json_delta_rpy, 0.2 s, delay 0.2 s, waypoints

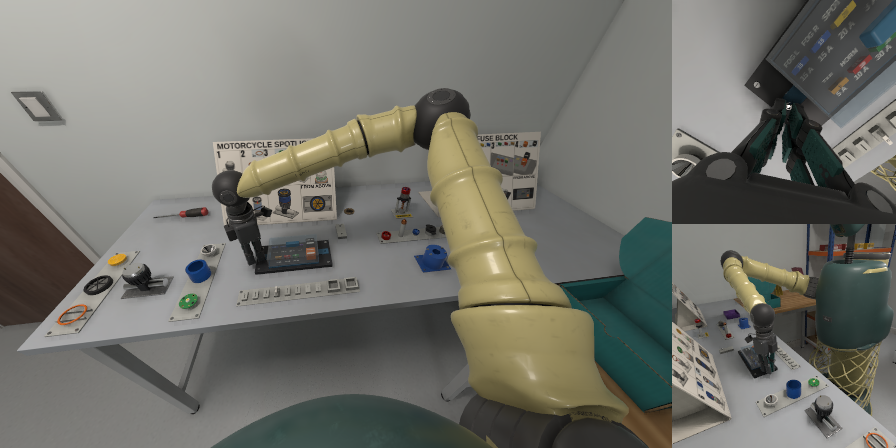R 654 41 33, -1 0 -100, -98 -21 1, 8. Base. Head -20 39. Camera 131 -30 535, 73 -27 -63, -34 -94 0

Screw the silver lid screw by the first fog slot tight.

{"arm": {"position": {"x": 16.3, "y": -4.1, "z": 0.7}, "rotation": {"roll": 0.0, "pitch": -0.5, "yaw": -50.5}, "grip": 0.00}, "base": {"forward": -0.7, "left": 0.0, "turn_left": 0.0}, "head": {"pan": 0.6, "tilt": -0.1}}
